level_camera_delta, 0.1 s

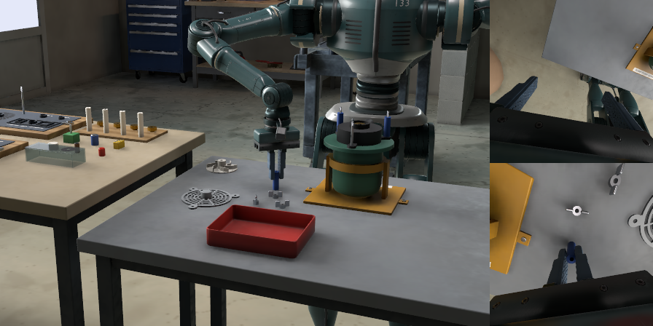R 83 556 1719, 0 100 1, -95 0 -30, 14. L 685 289 1665, 0 100 0, -97 0 24, 110. Base. Camera 599, 0 29 96, 100 0 0

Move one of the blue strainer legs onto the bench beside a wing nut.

R500500500500500500522 L500500500 B500500500
